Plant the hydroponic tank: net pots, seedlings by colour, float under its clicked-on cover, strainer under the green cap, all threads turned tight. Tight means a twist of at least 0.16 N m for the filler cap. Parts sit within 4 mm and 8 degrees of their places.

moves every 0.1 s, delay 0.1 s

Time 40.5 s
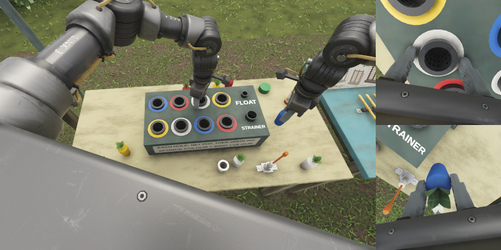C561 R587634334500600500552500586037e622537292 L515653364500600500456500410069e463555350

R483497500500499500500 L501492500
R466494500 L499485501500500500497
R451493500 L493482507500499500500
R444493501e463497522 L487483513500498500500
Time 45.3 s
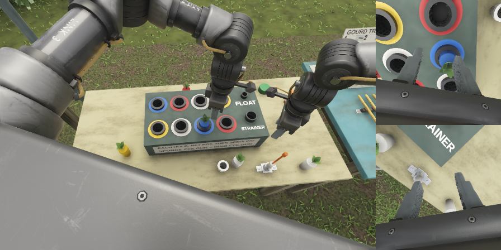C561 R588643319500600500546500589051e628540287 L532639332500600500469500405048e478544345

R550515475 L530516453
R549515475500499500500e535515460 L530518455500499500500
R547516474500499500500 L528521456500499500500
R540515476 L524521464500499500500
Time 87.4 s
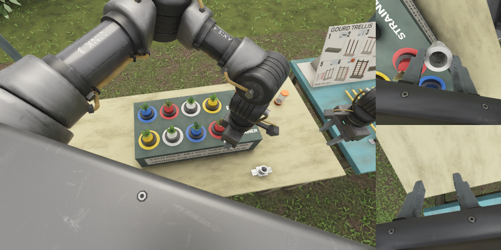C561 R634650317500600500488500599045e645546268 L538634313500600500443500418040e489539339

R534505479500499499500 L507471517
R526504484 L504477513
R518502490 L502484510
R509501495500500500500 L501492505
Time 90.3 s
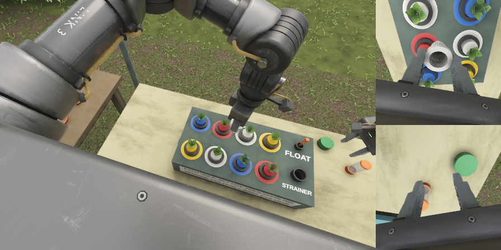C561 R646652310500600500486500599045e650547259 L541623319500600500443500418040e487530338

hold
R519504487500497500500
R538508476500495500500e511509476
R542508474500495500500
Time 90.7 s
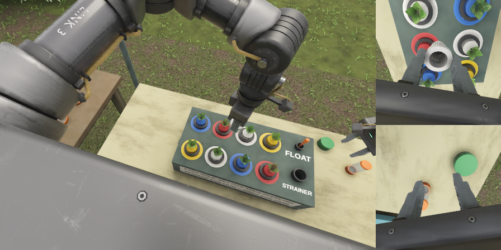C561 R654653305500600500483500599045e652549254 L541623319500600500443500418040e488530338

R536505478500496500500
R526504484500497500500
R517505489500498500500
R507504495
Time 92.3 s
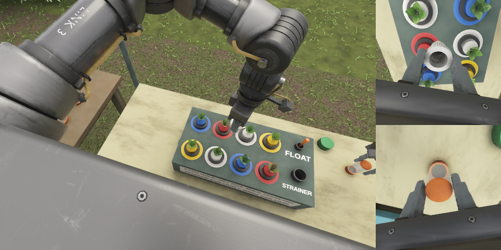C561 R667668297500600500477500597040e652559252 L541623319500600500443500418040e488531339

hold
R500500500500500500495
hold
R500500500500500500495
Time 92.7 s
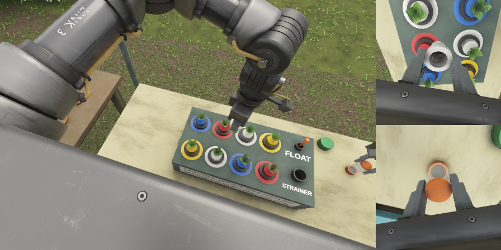C561 R667668297500600500477500597035e652559252 L541623319500600500443500418040e488531339

R500499500
R500493500
R499485500
R494477501500497500500
R487471503500493500500
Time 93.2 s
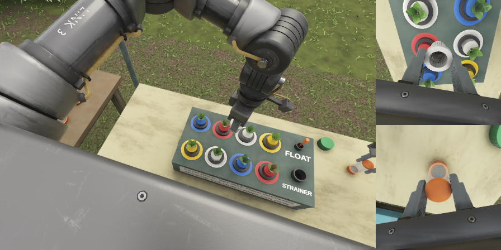C561 R666664297500600500477500597035e653555250 L540623319500600500443500418040e487531338

R478466505500490500500
R469465507500488500500
R464465508500487500500e501476500
R462466508500487500500
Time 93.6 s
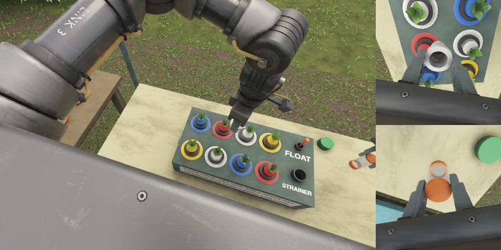C561 R654649300501600500460500592035e654546248 L541623319500600500443500418040e487531339

R460468508499487501500
R459470509499487501500
R458471510500487500500
R458473510500488500500
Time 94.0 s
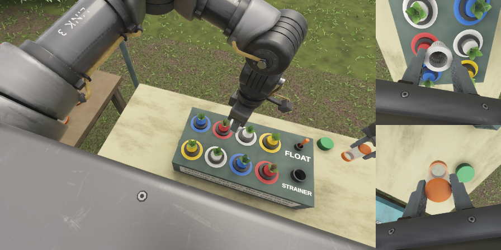C561 R637636304501600500443500582035e653539252 L541623319500600500443500418040e488531339

R457473510500488501500e489481519
R457474509499487501500
R456476509499487500500
R456478510500487500500
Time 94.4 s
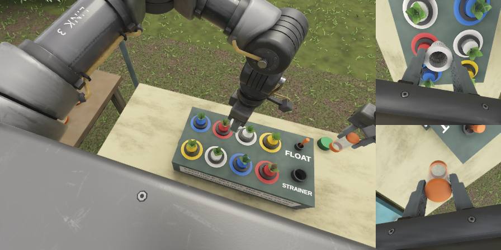C561 R619624308500600500429500571035e648531260 L541622319500600500443500418040e487530339

R460483509500489500500
R466489507500491501500
R475498505500493501500
R485505503500495500500
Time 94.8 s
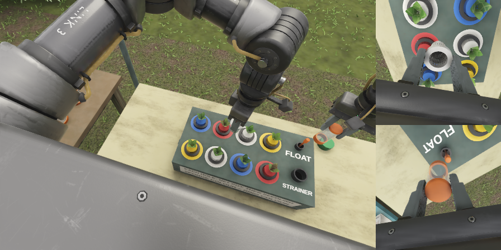C561 R606619311500600500421500561035e642528269 L541623319500600500443500418040e488530338

R493505502
hold
hold
hold
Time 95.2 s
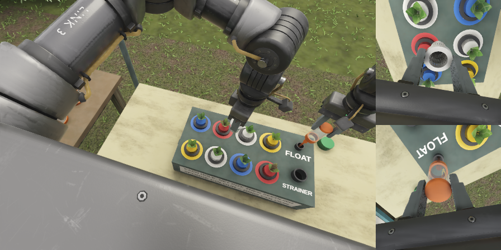C561 R603621311500600500419500559035e641528271 L541623319500600500443500418040e487530339

R501505500
R501511501
R501517501e499507504
R500521501
R500524499
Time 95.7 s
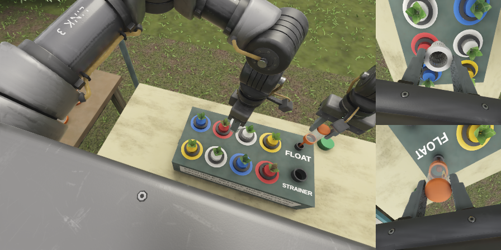C561 R603628312500600500419500559035e641532272 L541623319500600500443500418040e487530338

R500524499
R500518500
R500512500
R499508500
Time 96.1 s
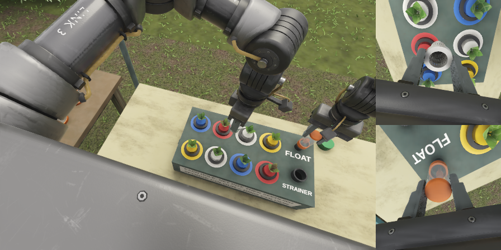C561 R603636312500600500419500559035e640538274 L540623319500600500443500418040e487530339

R499506500
hold
R500503500500500501500
hold
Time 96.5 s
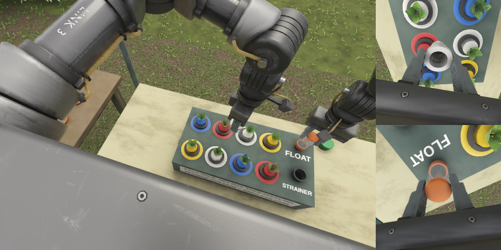C561 R603638312500600500419500559035e641539274 L541623319500600500443500418040e488530339

hold
hold
hold
hold
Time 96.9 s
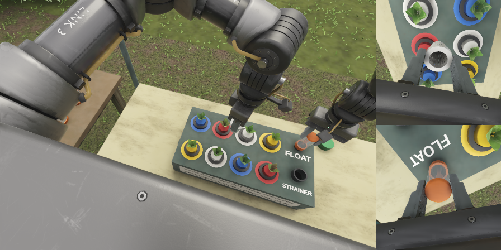C561 R603638312500600500419500559035e641539274 L541623319500600500443500418040e488530339

hold
hold
R499505499500500500490
R499511499
R500514500
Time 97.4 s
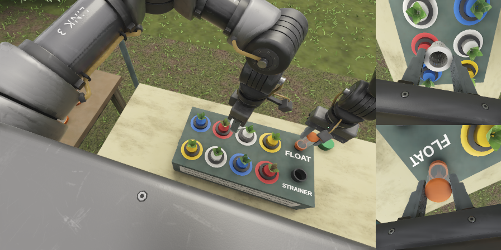C561 R603639312500600500419500559035e640540274 L541623319500600500443500418040e487530339

R500513500
R499513500
R500516500
hold
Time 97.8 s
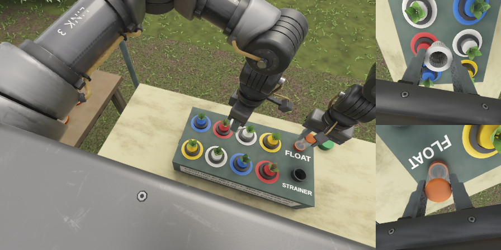C561 R604641313500600500419500559035e641542276 L541623319501600500443500418040e488531340

R500515500
R500507500
R500498500
R500496500
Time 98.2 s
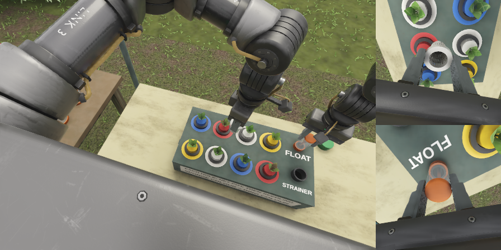C561 R603640312500600500419500559035e640541274 L541623319500600500443500418040e488531339

hold
hold
hold
R499496500500500500512
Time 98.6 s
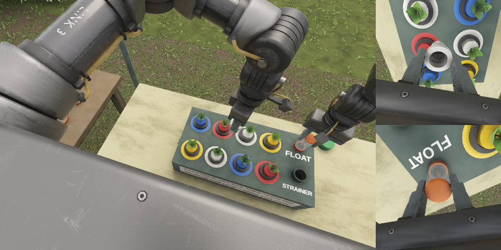C561 R603640312500600500419500559035e640541274 L541623319500600500443500418040e487530338

hold
hold
hold
R500498499
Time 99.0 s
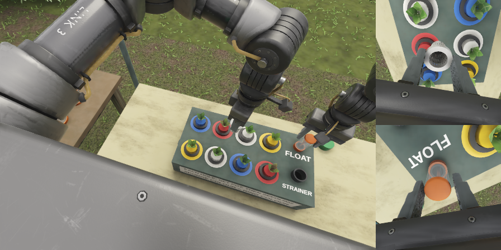C561 R603639312500600500419500559047e641541274 L541623319500600500443500418040e488530339

R500488500
R502476501500499500515e502481495
R514470504500495500500e504477490
R527474507500491500500e507482486
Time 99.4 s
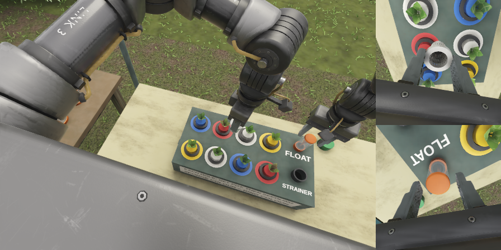C561 R604633312500600500418500557062e641534272 L540623319500600500443500418040e487531338

R540492511500488500500e508495487
R547513513500486500500e506506492
R549528514500485500500
R545534514500485500500
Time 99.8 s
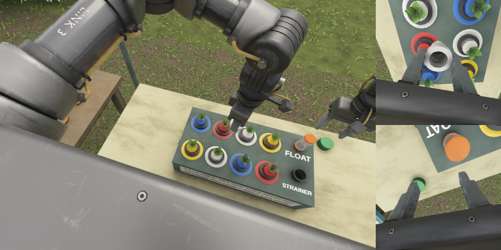C561 R624634318499600500408500539062e644535268 L541623319500600500443500418040e487530339

R541539512500485499500
R537542511500485499500e498531509
R534545510501485500500e496535510
R531547509501485500500e492535513
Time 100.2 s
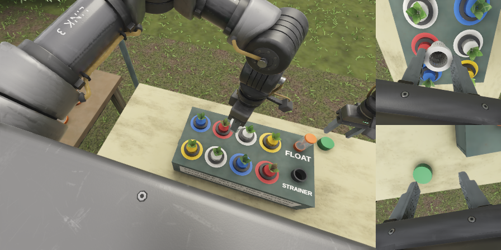C561 R640651322499600499402499518062e643547271 L541623319500600500443500418040e488530339

R526544508501487499500e490535510
R519537506501489499500e490532509
R512529504500492500500
R507520503500494500500
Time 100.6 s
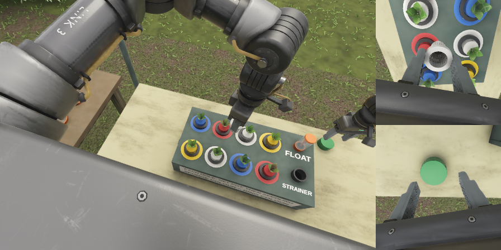C561 R648665324500600499400500503062e638560276 L540623319500600500443500418040e487530338

R503511502
hold
hold
hold
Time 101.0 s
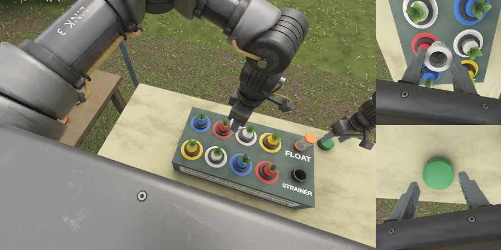C561 R650669325500600499400500499062e636563277 L541623319500600500443500418040e487530338

R500511500501500499497
R500522500
R499524500500500500500
R500516500
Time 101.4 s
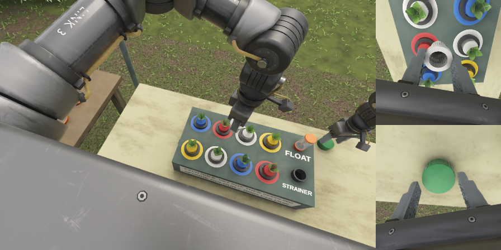C561 R650676325500600500400500499059e634568278 L541623319500600500443500418040e488530339

R499508500
hold
hold
R500499500500500500497
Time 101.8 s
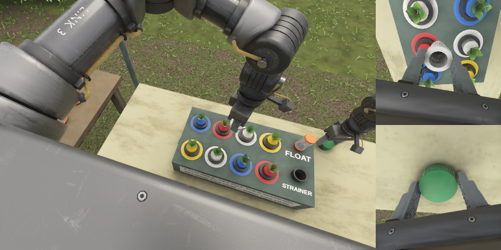C561 R650678325500600500400500499059e633570279 L541623319500600500443500418040e488530339

hold
R500500500500500500497
hold
R500500500500500500497
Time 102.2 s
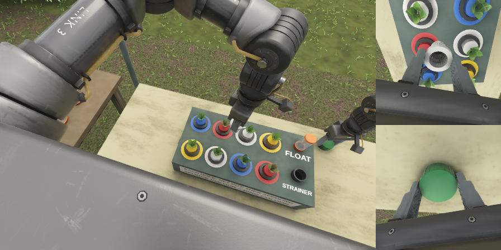C561 R650678325500600500400500499054e633570279 L541623319500600500443500418040e487530339

hold
R500499500 L500501501
R500492500 L503505509
R500486500 L506509515
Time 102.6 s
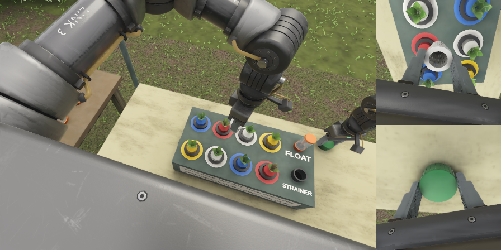C561 R650676325500600500400500499053e634569279 L541624321500600500443500418040e488531339

R500489500 L504507511
R499495500 L501503504
L500500501
hold
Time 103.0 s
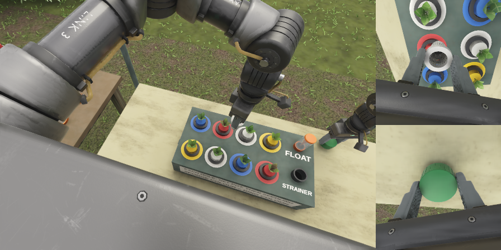C561 R650674325500600500400500499053e635566278 L542626323500600500443500418040e488533339

B500500499
B500500493
B500500480
R501500498 B500500465
B500500452
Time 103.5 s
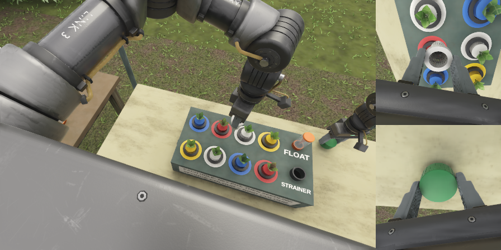C561 R650674325500600500400500499053e637566275 L542626323501600500443500418040e491533338

R503500497 L503500498 B500500442
B500500434
L500500499 B499500428
B499500427
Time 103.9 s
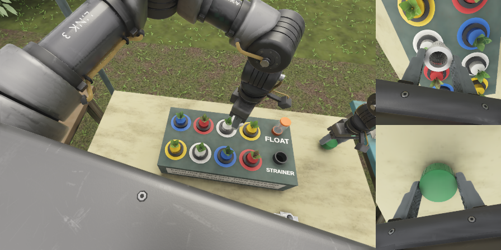C561 R650674325500600500400500499053e635566277 L542626323500600500443500418040e488533338

L499499499 B500500426
B500500431
R500500500 B500500438
B499500446
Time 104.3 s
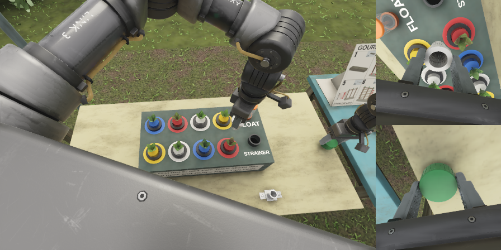C561 R650674325500600500400500499053e635566278 L542626323500600500443500418040e488533339

B500500458
R498499501 B500500471
L498500501 B500500486
R497500503 L497500502
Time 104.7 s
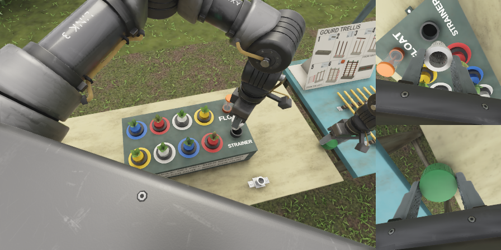C561 R650674325500600500400500499053e635566278 L542626323500600500443500418040e488533339

R498499502
hold
hold
hold
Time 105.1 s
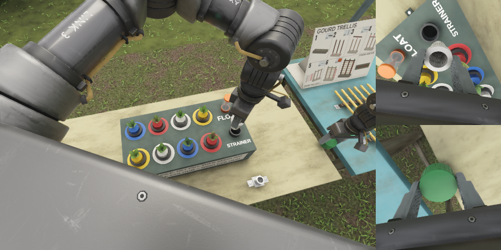C561 R650674325500600500400500499053e635566278 L542625323500600500443500418040e488533339

L507512505
L511523511
L510524510
L507517506
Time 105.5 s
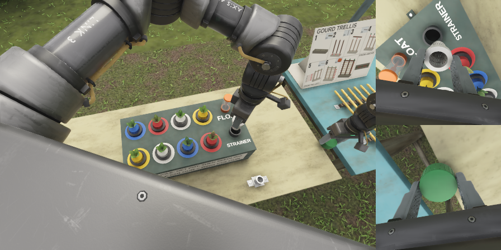C561 R650674325500600500400500499053e635566278 L545632326500600500443500418040e491538338

L504509502
hold
L499500500
hold
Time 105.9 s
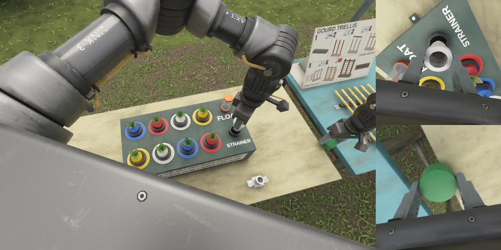C561 R650674325500600500400500499053e635566278 L547635327500600500443500418040e492540337

L499502500
L500512499
L499523499
L499527499
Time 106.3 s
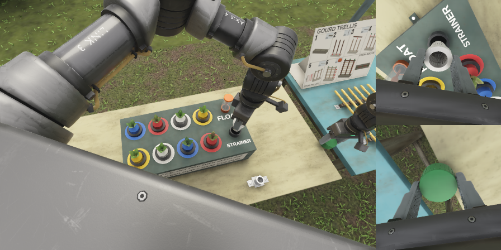C561 R650674325500600500400500499053e635566278 L546638327500600500443500418040e492543337

L500524500
L500517500
L500510499
L500505500
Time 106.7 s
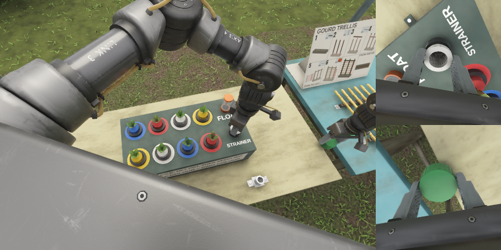C561 R650674325500600500400500499053e635566278 L546648327500600500443500418040e493549336

L500502500500500500514
hold
hold
L499500500
